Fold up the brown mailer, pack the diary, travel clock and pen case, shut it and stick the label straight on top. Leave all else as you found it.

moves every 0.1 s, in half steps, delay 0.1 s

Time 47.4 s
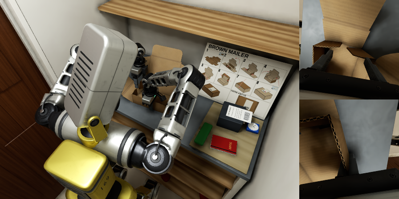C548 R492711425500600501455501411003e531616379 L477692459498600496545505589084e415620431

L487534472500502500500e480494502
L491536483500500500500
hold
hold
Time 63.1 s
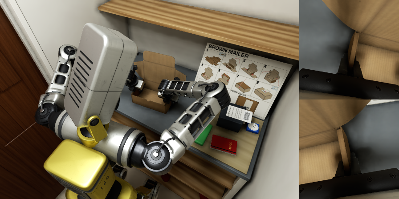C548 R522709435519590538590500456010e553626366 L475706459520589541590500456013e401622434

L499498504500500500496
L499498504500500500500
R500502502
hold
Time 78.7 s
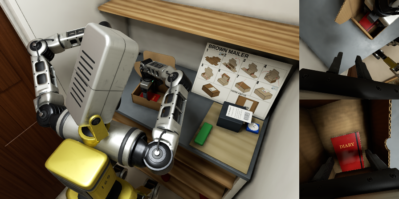C548 R490702447500600500455500411085e522626385 L449656459508599515507515401036e378609425

R521410484500490500500
R545430469498478500500
R569458457498468500500
R582484448500462498500
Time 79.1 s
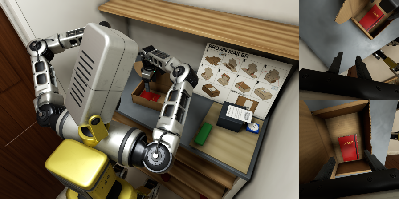C548 R495683443500600500462500407078e528616380 L449656459508599515507515401036e378609425

R589496441500460498500
R591496441500460498500e574484440
R591496443497458496500
R591496445497454496500
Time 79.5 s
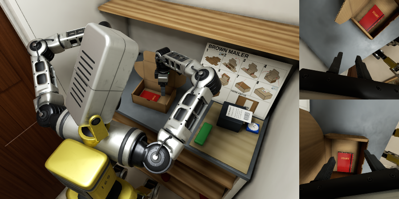C548 R513681431501600501490501400078e545612368 L449656459508599515507515401036e378609425

R594498448497446496500
R597498452497440496500
R598500456497434496500
R598502460497428496500
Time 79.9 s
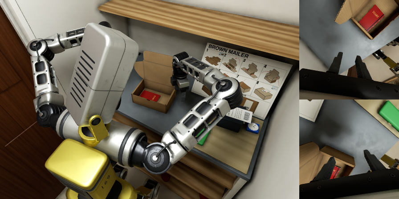C548 R533680419503600500529499404078e558613353 L449656459508599515507515401036e378609425

R601502463495424495500
R601502463495422495500
R601502463495422495500e527516446
R601504463495422495500e522514451
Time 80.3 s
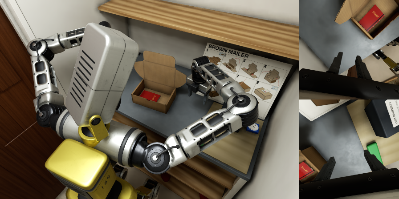C548 R554680411506600500575496434078e567618340 L449656459508599515507515401036e378609425

R601502463493420495500
R601502463493420495500
R601502463493422495500
R601502463493422495500
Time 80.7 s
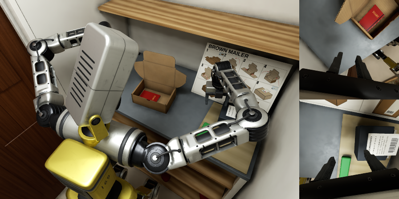C548 R576681402509600500599491486078e571622330 L449656459508599515507515401036e378609425

R601502465491422496500
R601504465491422496500
R601502463491422494500e503506485
R599504463491420494500e502504491
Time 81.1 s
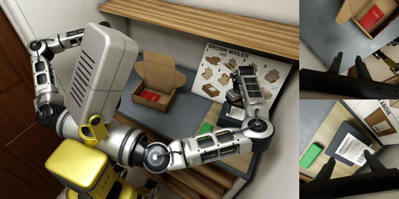C548 R598681394511599500590490542078e573626324 L449656459508599515507515401036e378609425

R591514465491418496500
R580526469489424496500
R549520481493452495500
R517506495497480496500
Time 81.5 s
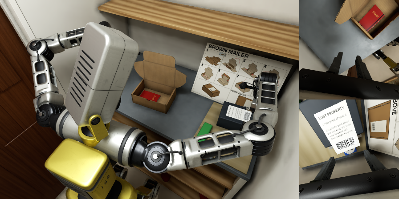C548 R617685386514599501552492585078e573628324 L449656459508599515507515401036e378609425

hold
R498500500
hold
R500506500
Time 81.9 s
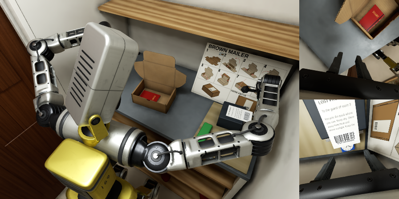C548 R619685386515599501544493590078e573629323 L449656459508599515507515401036e378609425

R502534500493498505500
R504564499487496508500
R506580499491496506500
R508578499496498503500
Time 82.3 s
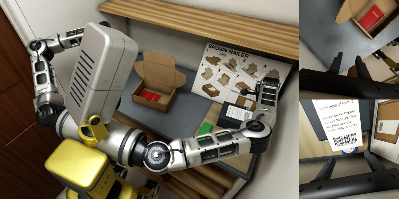C548 R620692385512599496543498590078e573631328 L449656459508599515507515401036e378609425

R508568497
R506556497
R504532497
R502510500
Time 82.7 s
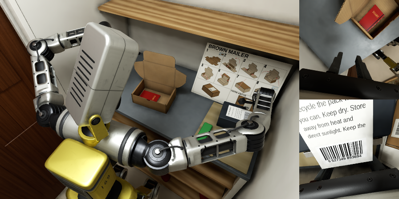C548 R621707385511599495542500591078e573637331 L449656459508599515507515401036e378609425

hold
R500500500500500500460
R500500500500500500460
R500500500500500500460
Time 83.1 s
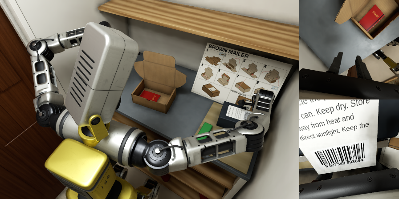C548 R621709385511599495542500591057e573638331 L449656459508599515507515401036e378609425

R500500500500500500490
R500496498500500500490
R503476493500500500490
R508452490
R508430490502500498500
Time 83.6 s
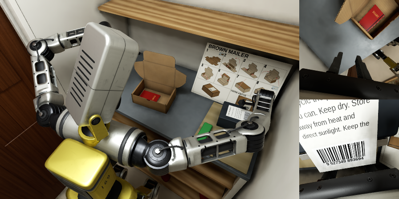C548 R621707384511599495542500591055e573637330 L449656459508599515507515401036e378609425

R508420490504500497500
R505412493506500497500e497460474
R502412498507500495500e497464474
R500442500505500495500
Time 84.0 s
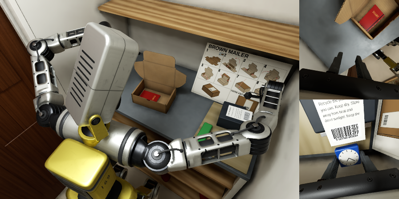C548 R623690382513599498542497591055e574631326 L449656459508599515507515401036e378609425

hold
R500500500
hold
R492500503
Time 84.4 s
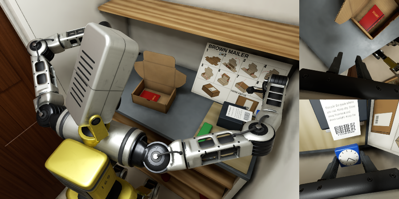C548 R623683382515599500542494591055e573628323 L449656459508599515507515401036e378609425

R458500516
R420498531
R399496539498500502500
R398498541
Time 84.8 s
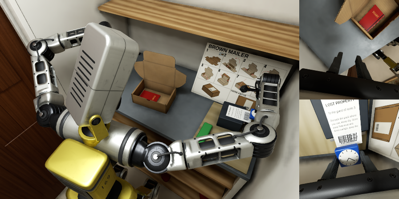C548 R615683386515599500542494591055e573628321 L449656459508599515507515401036e378609425

R398500541e496488513
R397498539e493480520
R397498539498502502500
R397498539
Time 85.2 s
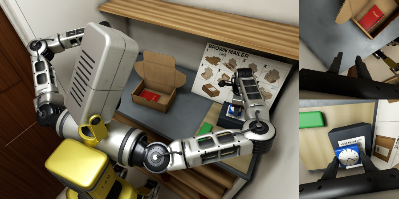C548 R593683395514599499542495591055e573625324 L449656459508599515507515401036e378609425

R397498539
R397498539
R397498539
R399500539498500502500
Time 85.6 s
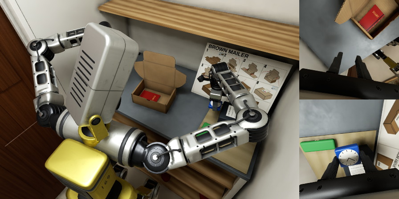C548 R571682403514599498543496590055e570622333 L449656459507599515507515401036e378609425

R399498539e471480562
R399498539e465480565
R400498541e461484566
R400502543498502502500
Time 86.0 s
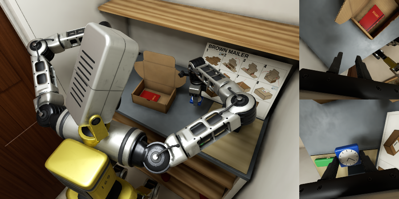C548 R549682412513599497543497590055e565618346 L449656459508599515507515401036e378609425

R403504550
R407508556
R409512559498500502500
R416516560498502502500
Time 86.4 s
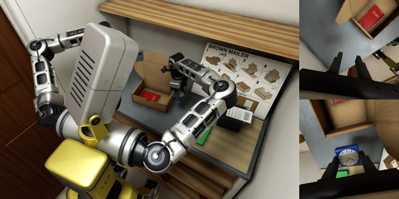C548 R528683423512599496544498590055e554618362 L449656459507599515507515401036e378609425

R431534553
R447556542
R472580523500500500500e469538532
R491592508e487540519
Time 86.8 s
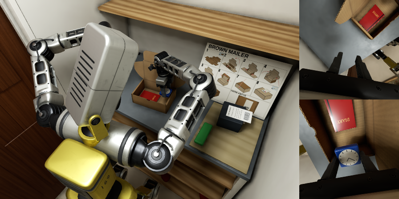C548 R513690434511599495545500589055e541623375 L449656459508599515507515401036e378609425

R502586502
R502570500500500502511
R502542500500500500500
R500514500
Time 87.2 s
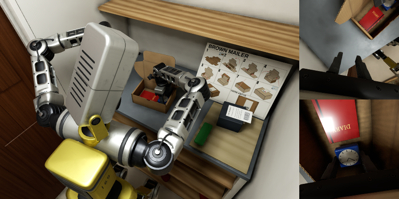C548 R512706436511599494545500589055e539632379 L449656459508599515507515401036e378609425

hold
R500494500
R500470500
R500440500
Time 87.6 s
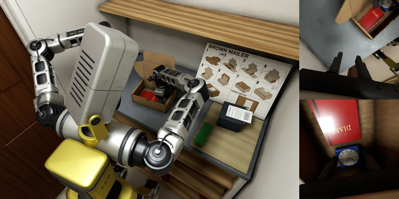C548 R512710435511599494545500589066e539632379 L449656459508599515507515401036e378609425

R500414500
R504402497500498500503
R514402487501486504500
R530414474501470508500
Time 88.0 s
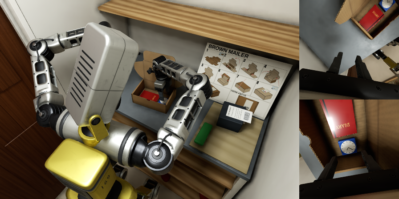C548 R512693435511599495544500590069e540624376 L449656459508599515507515401036e378609425

R553446454502448512500
R568476439503432516500
R576492429501430518500e585510409
R576498427499434516500e573516409
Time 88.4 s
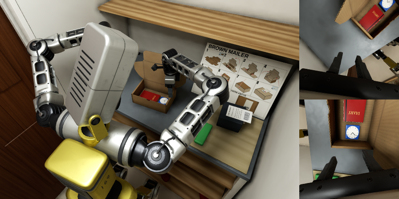C548 R520681428505600499517500598069e554620363 L449656459508599515507515401036e378609425

R573502423497438515500e559520414
R573504422494442513500
R573504420494444513500
R572506418492446512500
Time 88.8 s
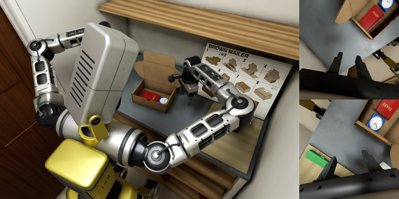C548 R538680410493600498465500594069e567624343 L449656459508599515507515401036e378609425

R572506418492446510500
R573508420492448510500
R565522423491452508500
R552540431491458506500e509520452
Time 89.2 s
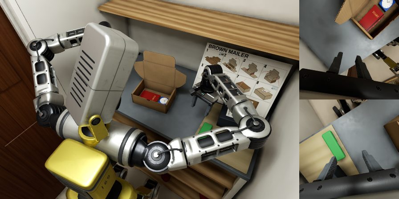C548 R553681392487598489431499573069e573629327 L449656459508599515507515401036e378609425

R527562450492474503500e506520466
R505572471496488501500e503520485
R497550486e501512496
R499518496
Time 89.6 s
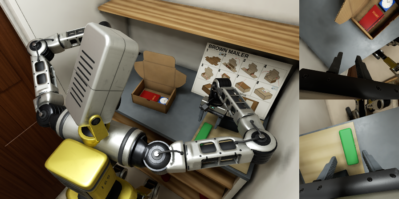C548 R560693381487597481418500557069e574634319 L449656459508599515507515401036e378609425

hold
hold
R493528495
R486556490500498500500
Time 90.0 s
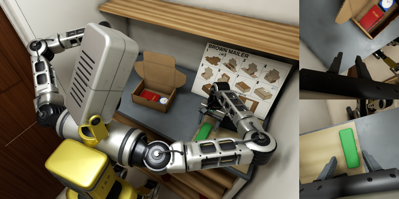C548 R559696380487597481418500557069e575634319 L449656459508599515507515401036e378609425

R486562488
R490550492
R497528494
R500510498
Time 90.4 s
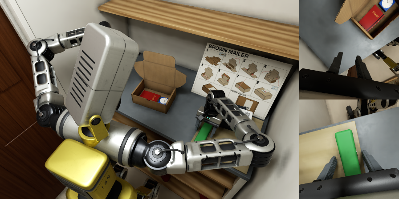C548 R557707378487597481417500556069e575638319 L449656459508599515507515401036e378609425

hold
R500500500500500500460
R500498500500500500460
R500498500500500500460
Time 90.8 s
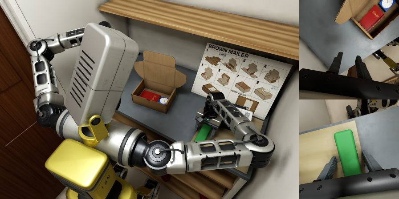C548 R557709378487597481417500556067e575638319 L449656459508599515507515401036e378609425

R500500500500500500490
R500494500500500500490
R500468500500500500490
R500440500
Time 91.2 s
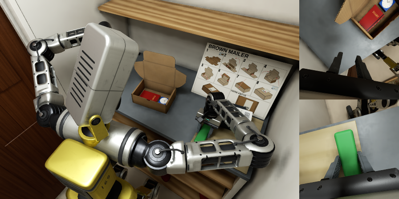C548 R557708378487597481417500556045e575638319 L449656459508599515507515401036e378609425

R500424500
R500420500
R500418500e497472496
R500424500
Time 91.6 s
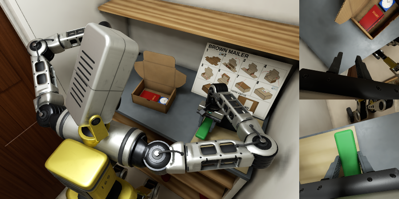C548 R557693378487597482417500556045e575635317 L449656459508599515507515401036e378609425

R498452500
R500482500
R500498500
hold
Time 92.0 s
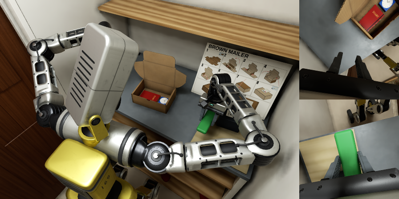C548 R557683378487597481417500556045e574631317 L449656459508599515507515401036e378609425

hold
hold
R477500539500524500500
R451498576500546500500
R440498594500556498500
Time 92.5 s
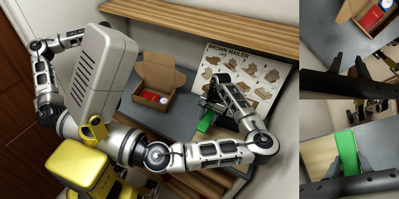C548 R555683381486597482421500561045e574631319 L449655458508599515507515401036e378609425

R440498592502556500500
R441498590502558500500e478482571
R441498590502558500500e473482574
R437498591502556500500e469486573
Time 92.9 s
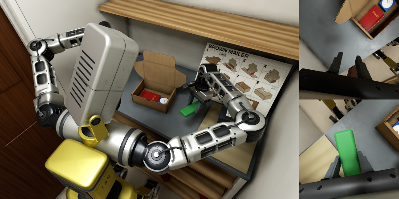C548 R543682400480597489452500588045e571627336 L449655459507599515507515401036e378609425

R432500586502554502500e466488569
R427502578502550502500
R422504573502548500500
R417508568500544500500
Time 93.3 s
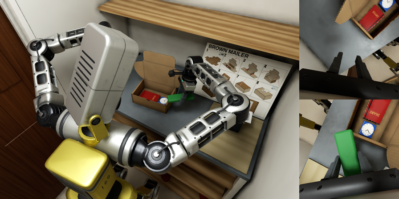C548 R529682419478597498490500599045e564625352 L449656459508599515507515401036e378609425

R412508563500542500500
R411508559502540500500
R413510559502540500500
R417516556502538502500
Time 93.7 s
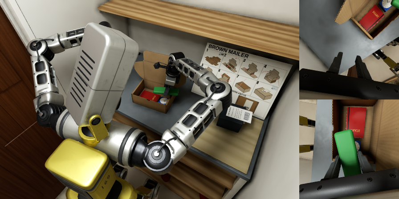C548 R510684433478598504522500598045e553624365 L449656459507599515507515401036e378609425

R424528551502534502500e440502550
R451556531500522500500
R480580514500510500500
R498584502
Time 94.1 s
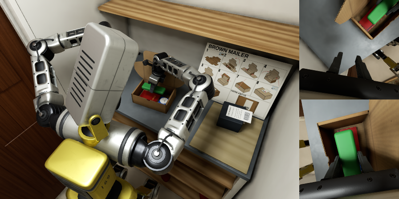C548 R495691443480598509544500590045e542625376 L449656459508599515507515401036e378609425

R500568500502500500511
R500538500
R500512500500500500500
hold
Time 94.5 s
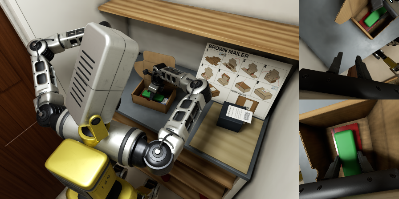C548 R495705443480597510545500589045e541633378 L449656459508599515507515401036e378609425

hold
hold
R500496500
R500472500
